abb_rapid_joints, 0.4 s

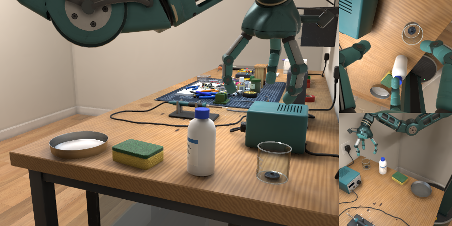R joints -36 50 68 37 -85 142, 502 415 170, -7 15 -99, -11 -98 -14, 99, tips 0 -58 152, 50 29 152, -50 29 152. Torso joints 605. Camera 574 -190 270, -38 89 -25, 92 39 0
MoveAbsJ [-35.8,49.7,68.3,36.8,-85.1,141.7], vmax, fine, tool0;
g_MoveTo 98.7;
Set_thumb [0.0,-58.0,152.1];
Set_index [49.8,28.7,152.2];
Set_middle [-49.8,28.7,152.2];
Set_torso [605.0];

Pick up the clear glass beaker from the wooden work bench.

MoveAbsJ [-32.4,49.1,57.4,35.9,-74.5,145.5], vmax, fine, tool0;
Set_index [50.1,28.9,151.8];
Set_middle [-50.1,28.9,151.8];
